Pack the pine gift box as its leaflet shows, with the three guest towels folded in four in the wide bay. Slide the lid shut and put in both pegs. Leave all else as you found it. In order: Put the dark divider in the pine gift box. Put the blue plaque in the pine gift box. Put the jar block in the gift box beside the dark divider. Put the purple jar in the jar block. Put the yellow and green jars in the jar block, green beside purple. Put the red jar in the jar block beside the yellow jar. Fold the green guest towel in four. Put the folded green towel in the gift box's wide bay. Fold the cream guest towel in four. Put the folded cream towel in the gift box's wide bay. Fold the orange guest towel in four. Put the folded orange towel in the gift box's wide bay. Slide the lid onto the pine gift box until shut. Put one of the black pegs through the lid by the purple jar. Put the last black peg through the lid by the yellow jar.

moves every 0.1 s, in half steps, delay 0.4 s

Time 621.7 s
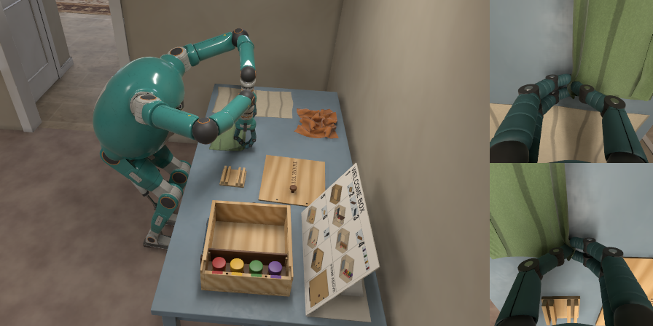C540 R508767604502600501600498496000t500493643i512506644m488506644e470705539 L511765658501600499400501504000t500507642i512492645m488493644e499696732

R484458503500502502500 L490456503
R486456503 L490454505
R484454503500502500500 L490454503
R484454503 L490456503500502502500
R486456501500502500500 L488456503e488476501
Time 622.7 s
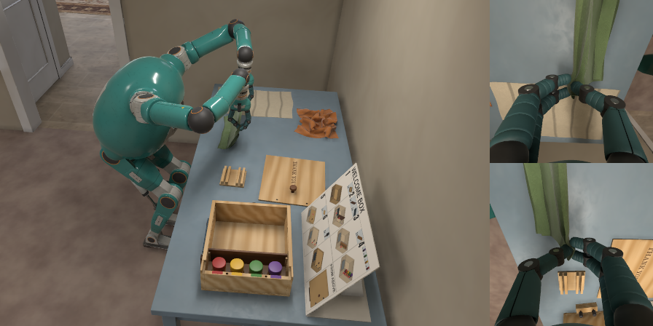C540 R501744606502600501600498494000t500493643i512506644m488506644e467694538 L505742659501600499400501506000t500507642i512492645m488493644e494685734

R486456501 L490456503
R484456503 L490456503500502500500
R484458503500502500500 L490456503e488478499
R486460503 L490460505e490478495
R488464501 L492464503502502500500e492482497
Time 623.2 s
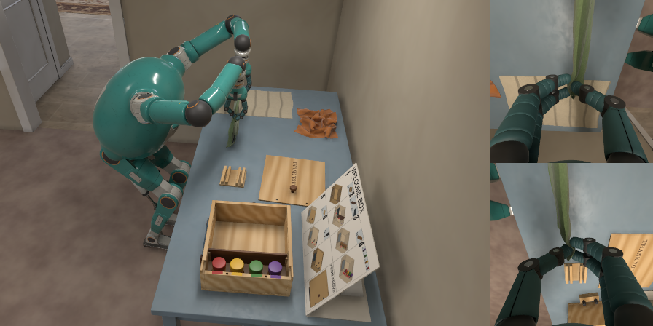C540 R497731607502600501600498493000t500493643i512506644m488506644e465688540 L502729660501600499400501508000t500507642i512492645m488493644e492680734

R490470501 L494470502
R492476501 L494476502
R494480500500502500500 L494480502
R494484500 L496484500
L498492500
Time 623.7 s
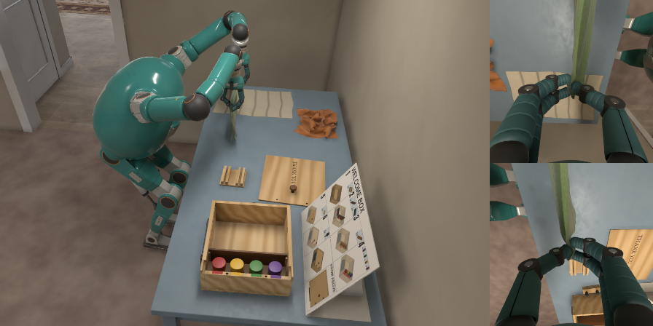C540 R494720607502600501600498492000t500493643i512506644m488506644e464682541 L500718661501600499400501509000t500507642i512492645m488493644e489675734

R500498500
hold
hold
hold
hold
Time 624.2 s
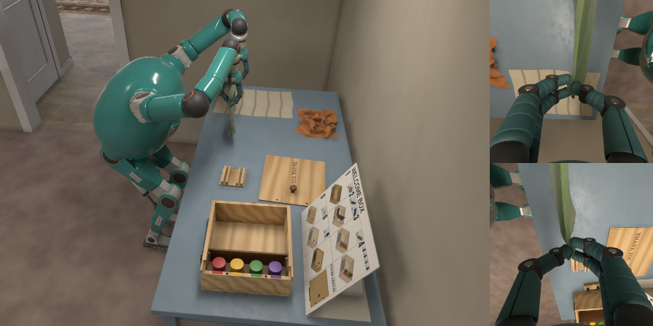C540 R492715608502600501600499491000t500493643i512506644m488506644e463680542 L498713661501600499400501510000t500507642i512492645m488493644e488673733

hold
hold
hold
hold
hold
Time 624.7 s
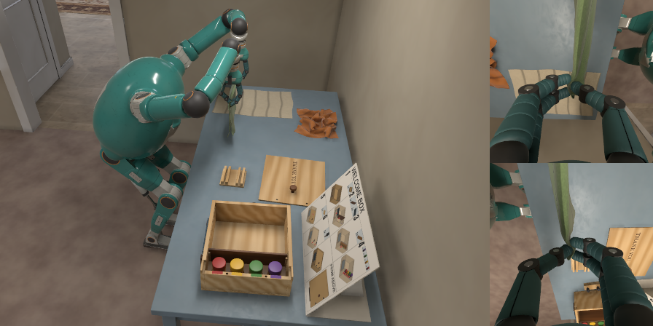C540 R492715608501600501600499491000t500493643i512506644m488506644e463680542 L498713661501600500400501510000t500507642i512492645m488493644e488673733

hold
R506504498 L508502499
R514508497 L514506499
R520510496 L518510499
R522510496 L522512498
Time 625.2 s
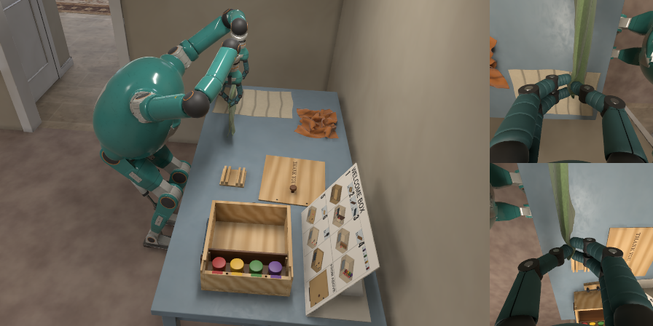C540 R492715608501600501600499491000t500493643i512506644m488506644e463680542 L498713661501600500400501510000t500507642i512492645m488493644e488673733

R526512498 L526514498
R530516498 L530516498
R532520495 L532520495
R534522495 L534522495
R534524495 L534526495e507510493
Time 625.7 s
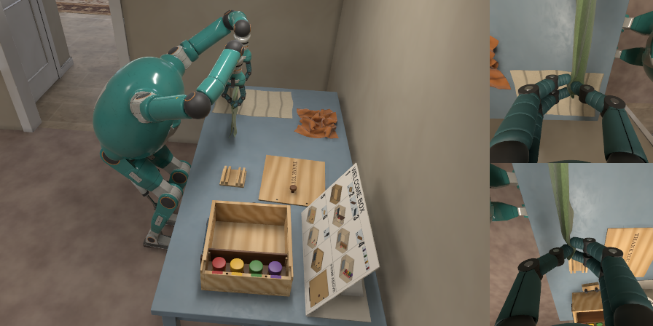C540 R496717607501600501600499491000t500493643i512506644m488506644e464682542 L502715661501600500400501510000t500507642i512492645m488493644e489674733

R534526495e508508505 L534528497e507510493
R532528495 L532528497e510514495
R530528498 L530530498e510514495
R530532498 L530532498
R530532496 L530532498500502500500
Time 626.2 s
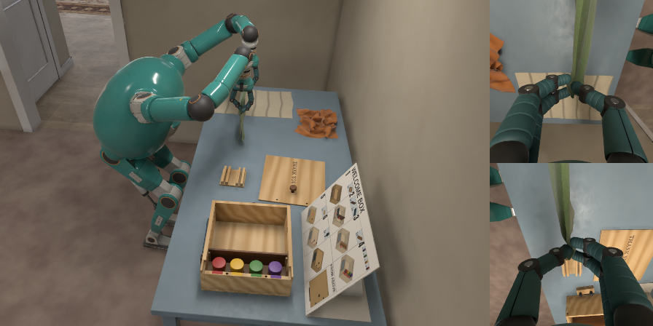C540 R504723606501600501600499491000t500493643i512506644m488506644e468685544 L511720660501600500400501510000t500507642i512492645m488493644e492678731

R530532496 L530532498
R530532496 L530532498
R530532496 L528532498
R530530496 L530532498
R532530495 L530532498
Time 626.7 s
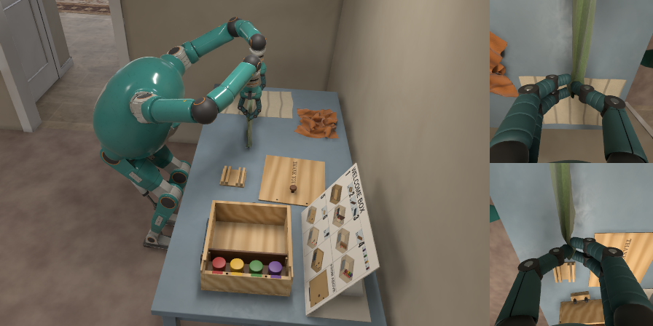C540 R513731605501600501600499491000t500493643i512506644m488506644e470689545 L520729659501600500401501510000t500507642i512492645m488493644e495682729

R530532498 L530532498
R530532496498500500500 L530532498
R530530496 L528530498
R530530498 L528532498
R530532496 L530532498
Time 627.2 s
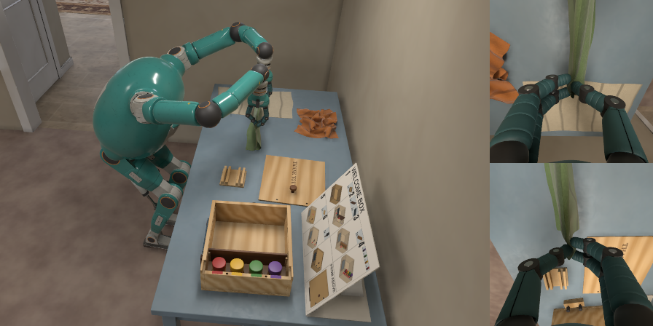C540 R521740604501600501600499491000t500493643i512506644m488506644e473694547 L528738658501600500401501510000t500507642i512492645m488493644e498687726

R530532496 L530532498e507510485
R530532496 L530532498
R530532496 L530530498
R530530496e509510513 L530532498
R530530496 L530532498
